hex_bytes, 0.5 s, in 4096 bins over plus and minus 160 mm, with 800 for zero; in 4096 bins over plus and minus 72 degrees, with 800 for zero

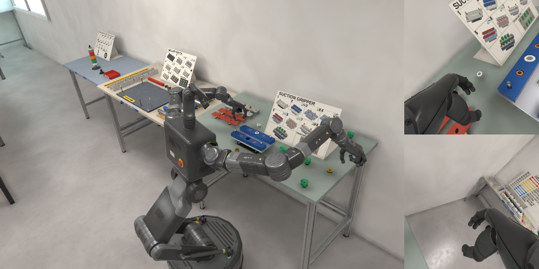R 580 994 1156, 0 100 0, 93 0 -37, 46, tips 15 16 124, 23 77 125, 6 78 126, -10 40 66, -22 39 60. L 134 1129 1857, 4 99 -14, -95 0 -31, 45, tips 15 -17 125, 23 -77 125, 6 -77 125, -10 -40 66, -21 -39 59. Base. Camera 2066, -6 55 83, 99 11 0

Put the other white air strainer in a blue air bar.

7FB80B80780080080084B8008008008008008008008008008008008008008008009BC3199847EB74289B86E800800800800800800800800800800800800800800800800800800
